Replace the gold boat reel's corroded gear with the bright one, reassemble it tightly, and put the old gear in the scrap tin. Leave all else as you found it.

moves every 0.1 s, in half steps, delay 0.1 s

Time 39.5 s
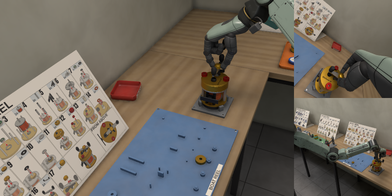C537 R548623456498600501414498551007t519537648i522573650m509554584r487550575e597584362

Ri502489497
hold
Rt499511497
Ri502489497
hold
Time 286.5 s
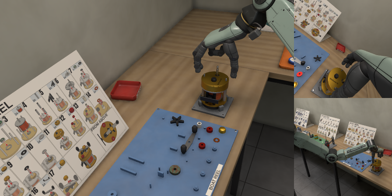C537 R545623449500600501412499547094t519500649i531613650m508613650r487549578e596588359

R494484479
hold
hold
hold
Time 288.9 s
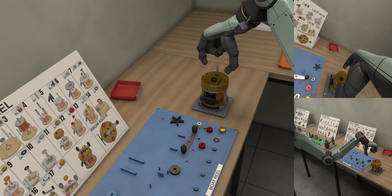C537 R542612435500600500437500577038t520518640i520598646m507552590r487549579e592598347

R491500469500536500500t501506492i502492487
R491500469500534498500t501507497i502491493
R493500471500534498500t500510498i501491498
R493500471498534500500i500495500
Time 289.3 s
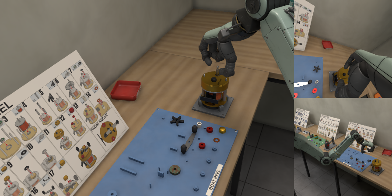C537 R540612428500600501460499592023t522526629i522586631m507552590r487549579e589603339

R491500469498534500500t500505500i500495500
R491502469500534498500t501500500i501496500
R493510469500534498500t501500500
R493526471500534498500t500501500i500498500
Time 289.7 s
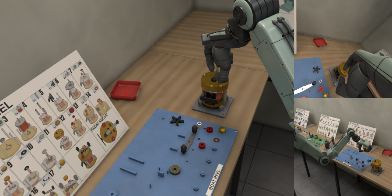C537 R539612421499600501487499599015t522532629i523580631m507552590r487549579e585605333

R494552477498530498500t500499500
R496582485498522500500t500502499i500496498m500500498r500500499
R497598494500516500500t500502500i500499500m501500500r500500501
R501604494500514500500t500503499i500497499m500500499r500500499
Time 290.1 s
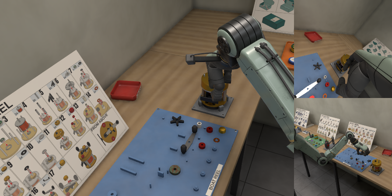C537 R538626417500600500507500600012t523533628i523577630m508552589r487549579e585609326

R500598496500510500500t500501501i500501501m500500501r500500501
R498590496502508500500
R498574498502506500500
R500552498
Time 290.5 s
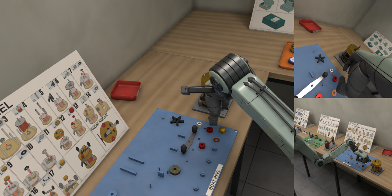C537 R538645416500600500515500599011t523535629i524577631m508552589r487548580e588613320

R500528500
R500512500
hold
hold
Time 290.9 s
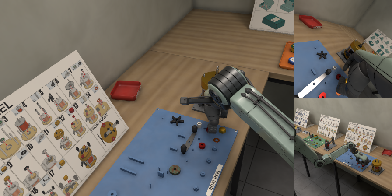C537 R537653416500600500516500599011t523535629i524578631m508552590r487549580e589614319

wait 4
R500512500
R500524500
R500526500
R500520500
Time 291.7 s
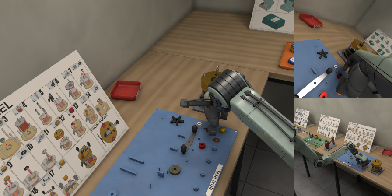C537 R537656416500600500516500599011t523535629i524578631m508552590r487549580e589614318

hold
R500502500
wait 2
Rt500503500i500496500
Rt500505500i501495500
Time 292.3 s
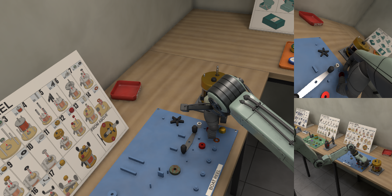C537 R537658416500600500516500599011t523535629i524577631m508552590r487549580e589614318

Ri501495500
Ri501495500
Ri500495500
Rt500501500i500495500
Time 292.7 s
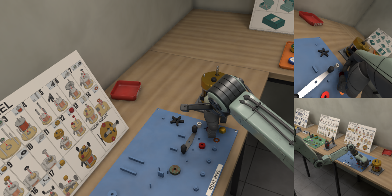C537 R537658416500600500516500599003t523539629i525571631m508552590r487549580e589614318

Rt500499498i500498498m500500499r500500499
Rt500502497i500497497m500500496r500500496
hold
Rt501505498i501496499m500500496r500500496
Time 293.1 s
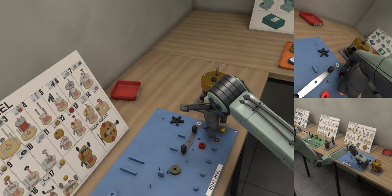C537 R537658416500600500516500599004t522538628i524570630m508552587r487549577e589614318

Rm500500496r500500497
Rm500500496r500500497
Rm500500496r500500497
R502486502t500504499m500500496r500501497
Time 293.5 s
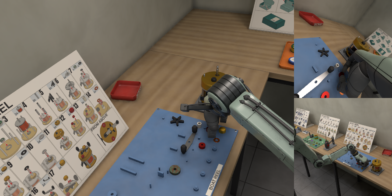C537 R537658416500600500516500599004t523538628i525570631m508552583r487549574e589614318

R502462504
R501438512m500501498r500501498
R499416524
R500406536r500501499
